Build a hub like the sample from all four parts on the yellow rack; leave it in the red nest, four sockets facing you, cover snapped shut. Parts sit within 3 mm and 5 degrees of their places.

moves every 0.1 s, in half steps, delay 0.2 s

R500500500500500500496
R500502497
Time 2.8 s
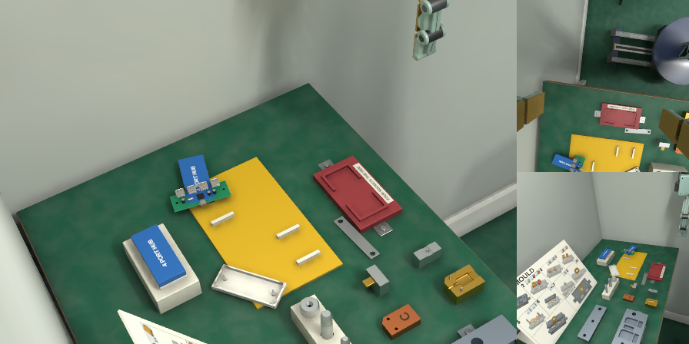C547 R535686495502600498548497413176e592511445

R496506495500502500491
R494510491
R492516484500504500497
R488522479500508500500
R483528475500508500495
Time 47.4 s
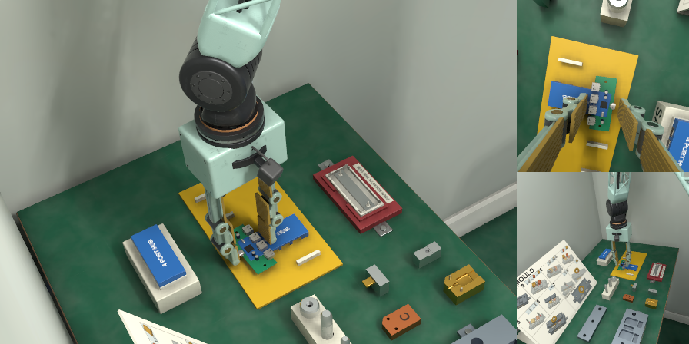C547 R477739438498600498416497445054e531550425

R502486501500500500504
R502488501
R500494500500500500504
R500498500500496500500
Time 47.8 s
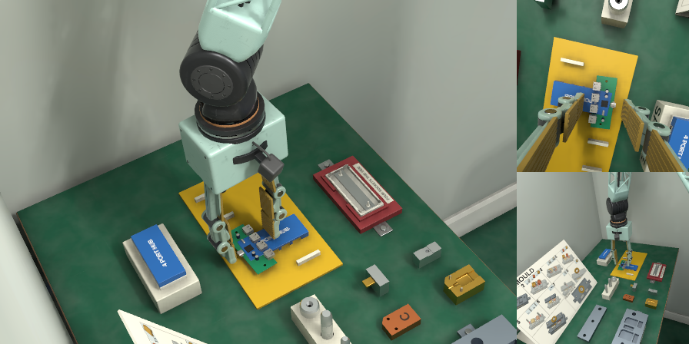C547 R478737438498600498416497445066e533548425

R502500501500494500504
R502500501500490500500
R502500501500484500505
R503500502500476500500
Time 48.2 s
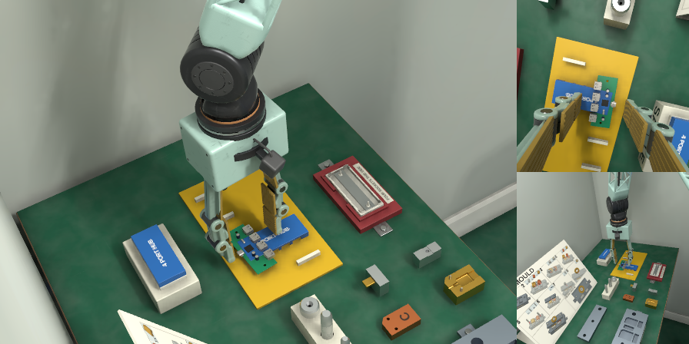C547 R478736438498600498418497443073e533547425

R505500504500470500504
R506500502500468500500
R506500502500466500500
R505498504500462500500
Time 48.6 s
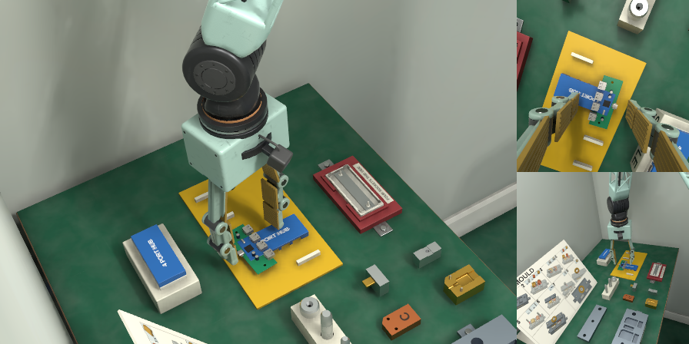C547 R479736439498600497431497428081e533547426

R506498505500462500500
R508500503500464500500
R506502502500464500500
R506500502500464500500
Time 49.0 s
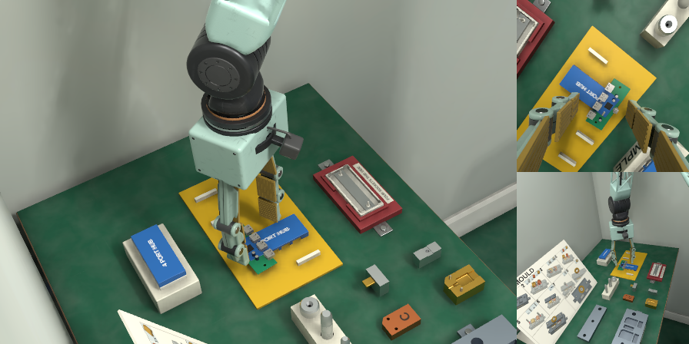C547 R481736440499600497454497411081e534547426

R506500505501464498500
R508500506501462498500
R506500505500462500500
R506500505500464500500
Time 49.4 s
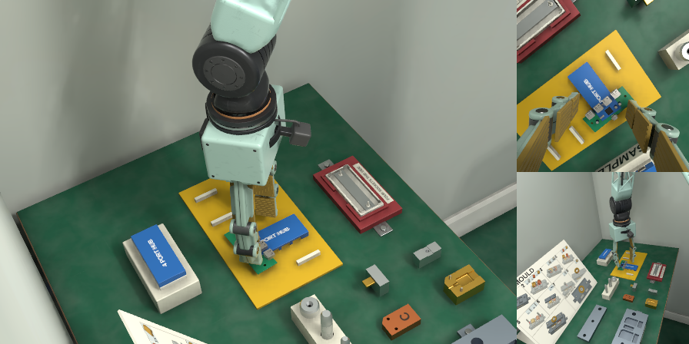C547 R483736441500600497481497402081e534546427

R506500505500464500500
R506502505500464500500
R506500505500464500500
R508500503500464500500
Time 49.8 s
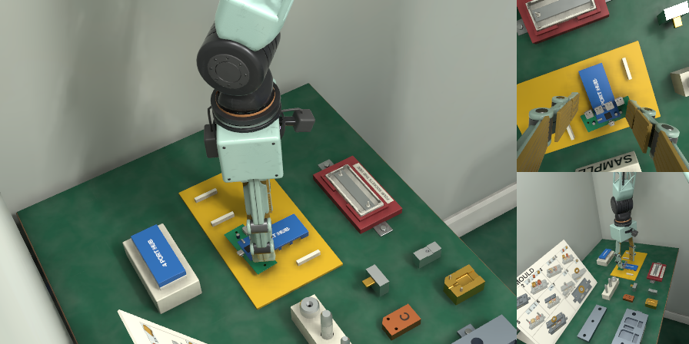C547 R484736442501600497510497401081e535546428

R508500503500464500500
R506500505500466500500
R503502502500470500500
R502502501500476500500
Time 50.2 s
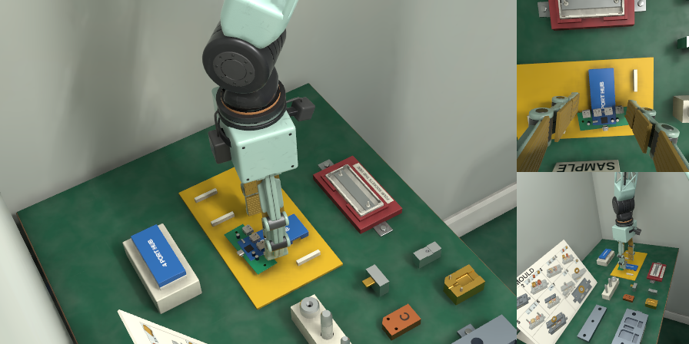C547 R486736443501600498537497407081e536545428

R502502501501482498500
R500502503501486498500
R500500503500492500500
hold
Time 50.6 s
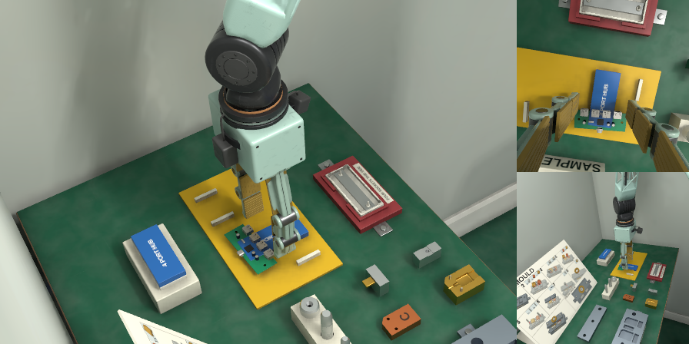C547 R487737444502600498553497415081e535546429

hold
hold
R501502498
hold
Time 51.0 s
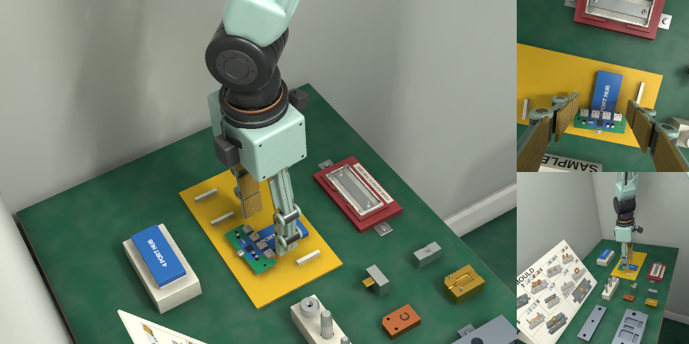C547 R487737444502600498555497416081e536546429

R500506500
R500508500
R499512502
R499514502
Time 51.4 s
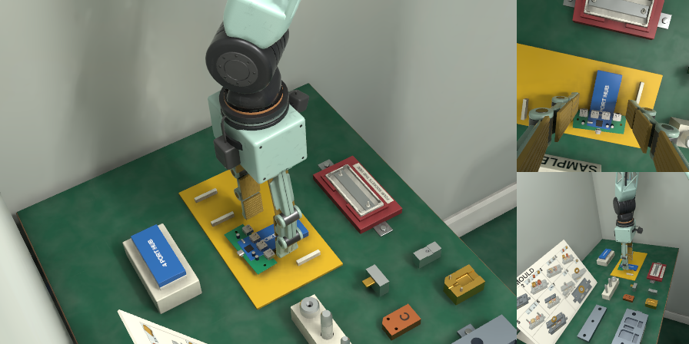C547 R487738444502600498555497416081e535546429

R499516502
R498514499
R495508496
R494504495
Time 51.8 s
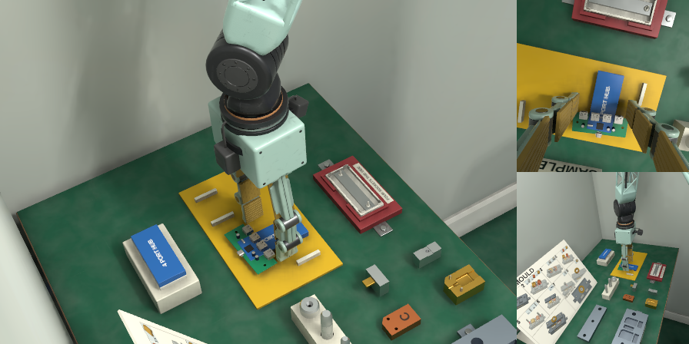C547 R487741445502600498555497416081e533549430

R494502495
hold
hold
hold
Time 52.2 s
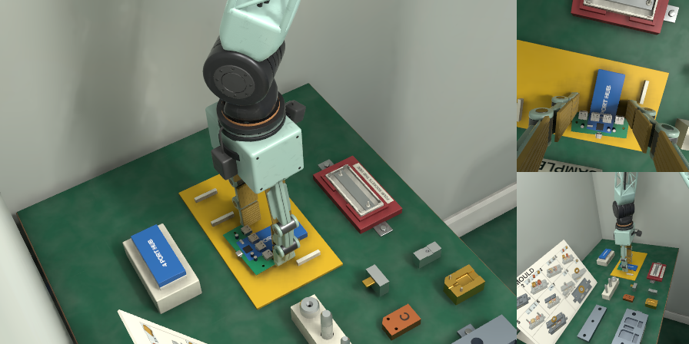C547 R485742444502600498555497416081e532550429

R498500499500498500490
R498500499500498500490
R498500499500500500490
R498500499499500502492
hold
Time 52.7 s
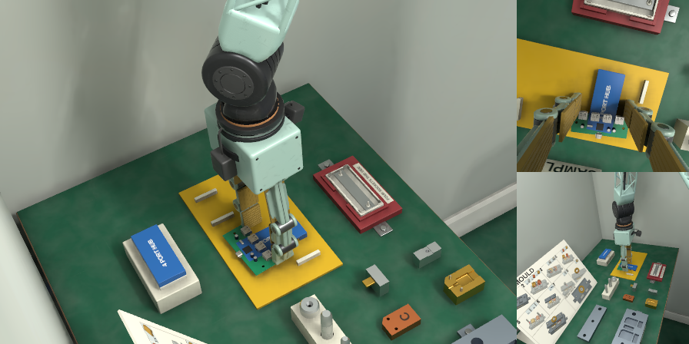C547 R485742444503600498555497417073e532550429

hold
R497500500500500500490
hold
hold
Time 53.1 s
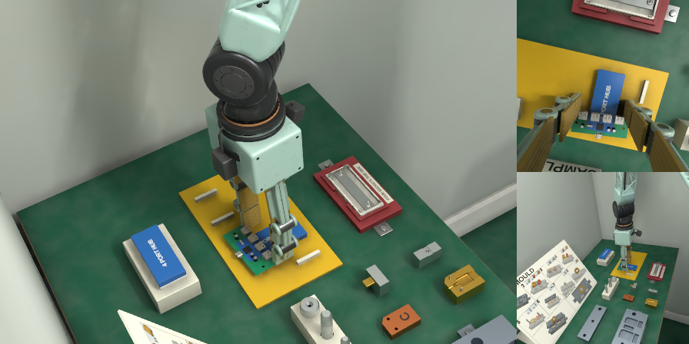C547 R486742444502600498555497417073e532550429

hold
R496498499
R494498498
R491498496
R489498495
R486496495
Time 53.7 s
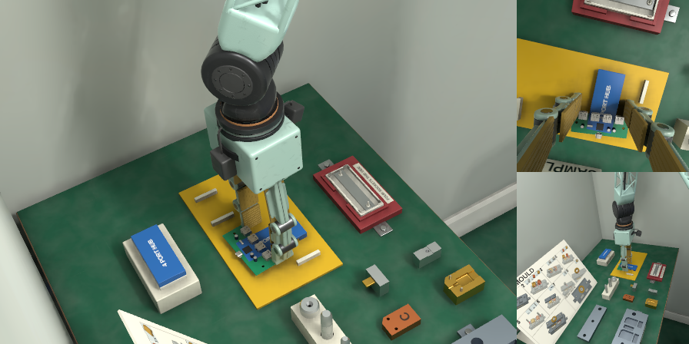C547 R485742444503600498555497417072e532550429

R485498494
R483498493
R483498493499504504500
R483498493499508504500
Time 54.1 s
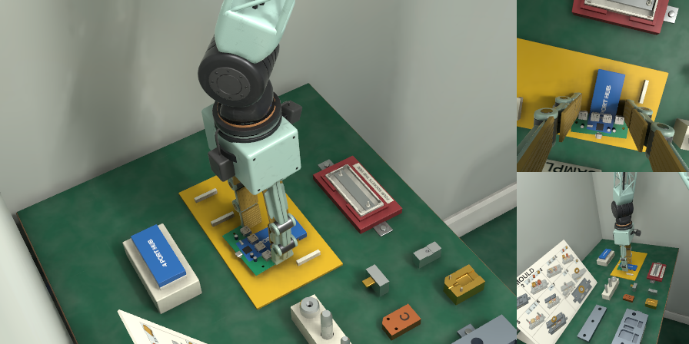C547 R485741443504600499555497417072e531550428

R484498491499510504500
R487498488498512506500
R488500486496514505500
R487500488496516505500
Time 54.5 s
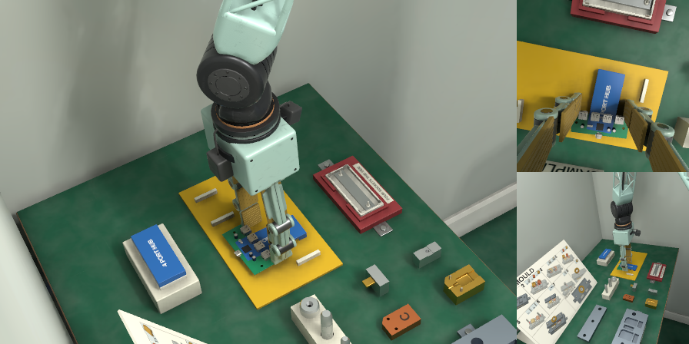C547 R485741444504600500552497415072e531550428

R485500489498514503500
R485500489498510503500
hold
hold
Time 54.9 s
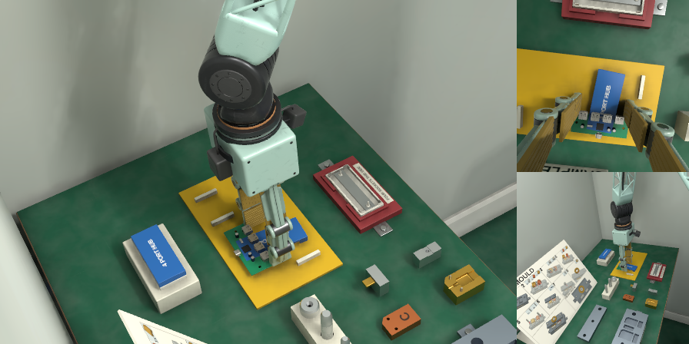C547 R485741443504600499545497411072e531550428

R487500488498506506500
R487500488498508506500
R487500488496512505500
R487498488494516505500
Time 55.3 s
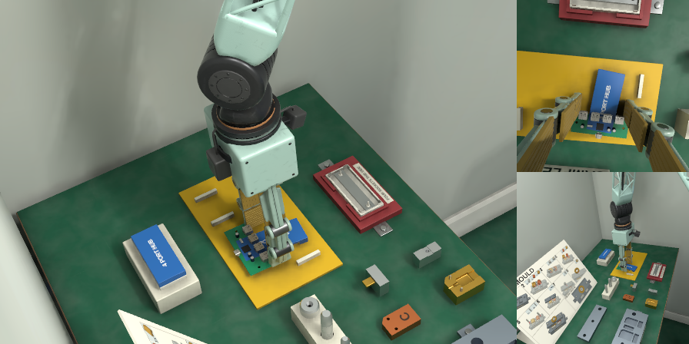C547 R486741443503600499543498410072e532550427

R487498488494516505500
R487498488495514506500
R488498486496514505500
R489498485496516505500
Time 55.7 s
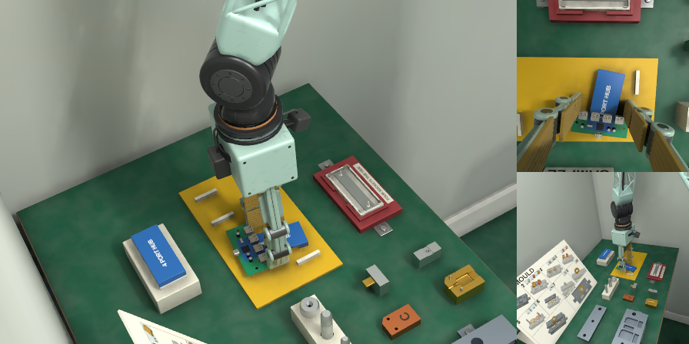C547 R485741442503600498535497406072e532550428

R489498485495514504500
R490500483494514505500
hold
hold
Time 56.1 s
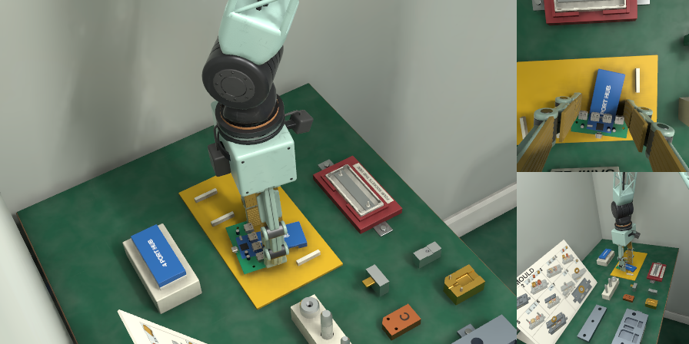C547 R485741442502600498530498405072e532549428

hold
R491500481
R493500480493510502500
R493500475492510501500
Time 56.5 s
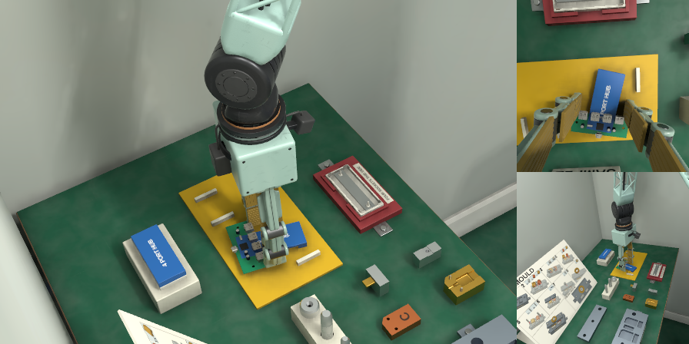C547 R485741442501600498530498405072e532549428

R495498474
R495498474
R493498472490512503500
R493498472
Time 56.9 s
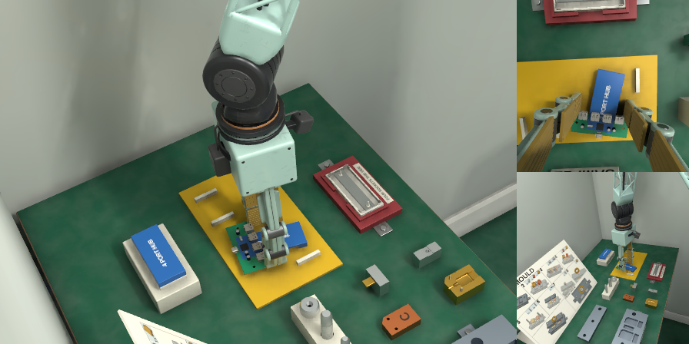C547 R486741442502600498531498405073e532549428

hold
R493500472
hold
hold
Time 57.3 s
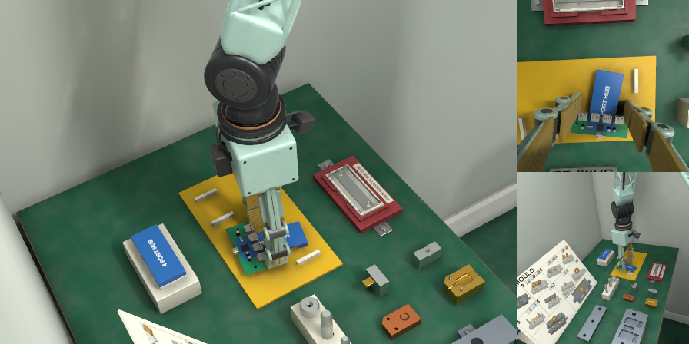C547 R486741442502600498531498405073e532549427

hold
R489500475
R489500475490512503500
R487500478492508504500
R484500481492506504500
R482500484494504505500
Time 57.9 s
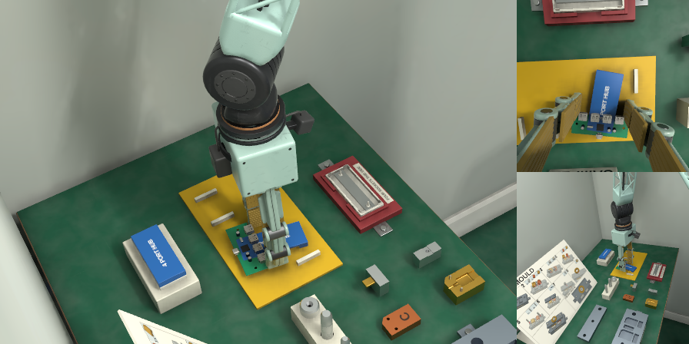C547 R486741442502600498532498405072e532549427

R478500486492502507500
R475500489496500509500
R473500493497498508500
R476500492
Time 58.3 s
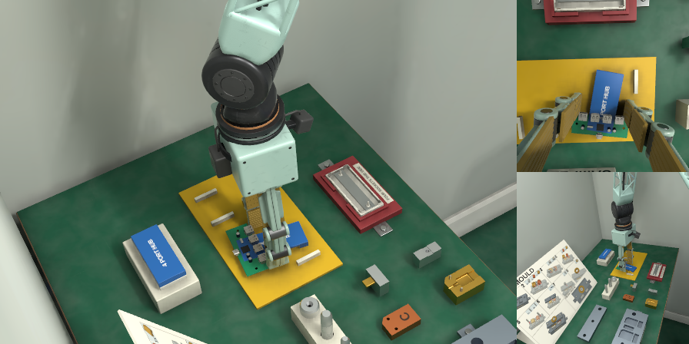C547 R486741442502600497534497406073e532549428

R473500493500498507500
R473500493498498509500
hold
hold
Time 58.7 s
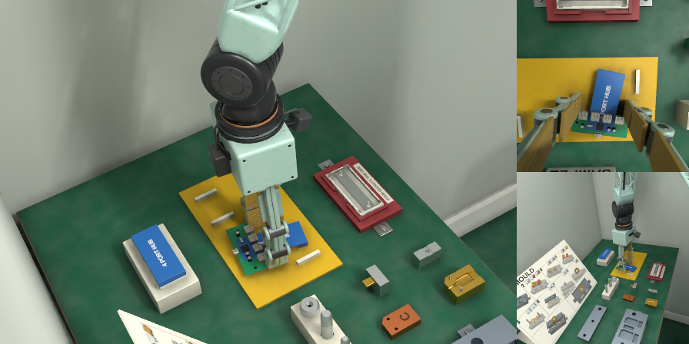C547 R485741442502600498535497406073e532550428

R474500491
hold
R474500488497502508500
R475500487
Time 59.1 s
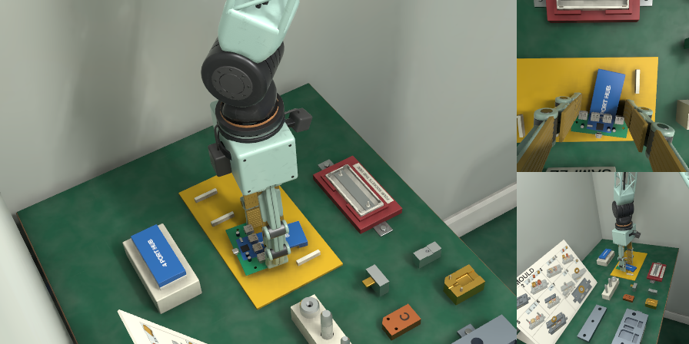C547 R485741442502600497535496406073e532550429

R475498484495504506500
R477498481
R477498478494506508500
R478498476491508508500
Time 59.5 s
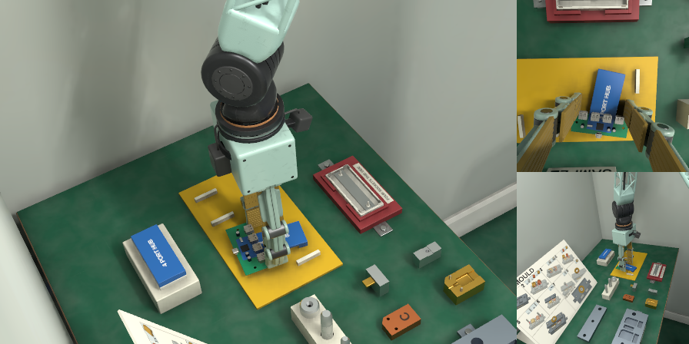C547 R485741442503600497534496406073e532550428

R477496473
R479496472491510506500
R478496469491512506500
hold
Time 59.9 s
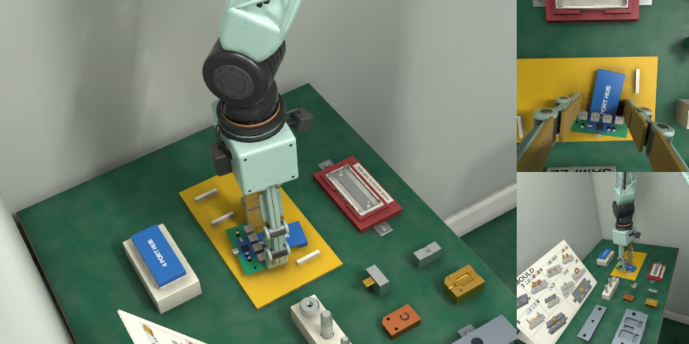C547 R485741442502600497534496406072e532550428

R478496469490514507500
R500500497500500500500 B500500500
hold
hold
